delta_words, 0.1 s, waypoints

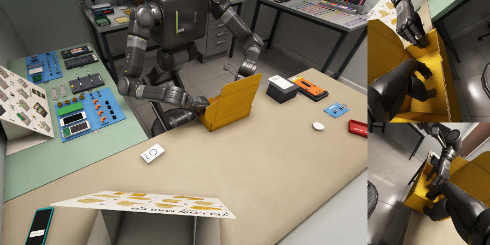R 84 675 699, 20 98 9, 89 -22 40, 12, tips 16 34 123, 25 61 125, 7 62 125, -10 43 57, -22 41 52. L 214 706 762, 0 100 0, 68 0 73, 36, tips 15 -21 125, 24 -73 125, 6 -71 125, -10 -40 66, -21 -39 60. Base. Camera 1524, 0 73 69, 100 1 0

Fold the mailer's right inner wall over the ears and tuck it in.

R left 2 up 7 near 2 tipaway 2 tipright 4 close 11t502534483i496480491m498481490r500500500l501500499 L right 2 down 14 away 5 tipaway 1 tipright 1 close 15t501496500i499501500m500499500r500500499l500500499 B500500500
